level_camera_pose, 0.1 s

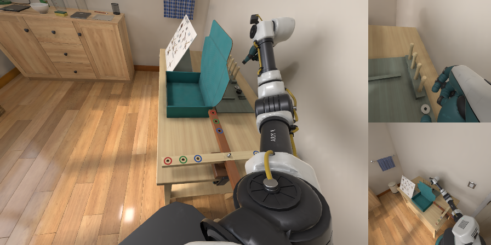R 349 298 702, -29 94 18, 54 0 84, 26, tips 16 18 106, 16 75 108, 6 44 74, -10 40 66, -21 39 59. Base. Head -40 42. Camera 498, 8 76 64, 99 -10 0
R587575426471594518554500584026t500500500i500500500m500500500r500500500l500500500 B500500500 E500500

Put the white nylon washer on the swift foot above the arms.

R587574425471594518554500584026t500500501 B516490502
